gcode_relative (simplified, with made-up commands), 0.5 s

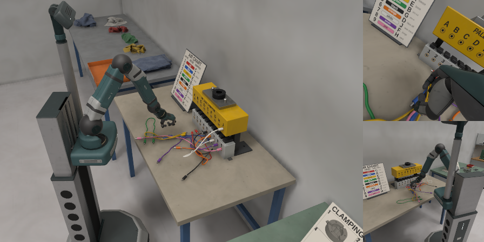R 424 338 896, -13 15 -98, 91 42 -6, 6, tips 17 32 106, 18 62 107, 6 43 74. Base. Camera 516 -1315 2060, 0 83 -56, 100 0 -1

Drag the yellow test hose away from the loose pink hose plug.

G91 G1 X-94.1 Y27.2 Z-5.3 A-18.6 B-8.8 C45.1 S6.0
M100 (thumb) -0.5 -1.6 2.0
M100 (index) -0.5 4.9 2.1
M100 (middle) 0.3 -0.1 1.8
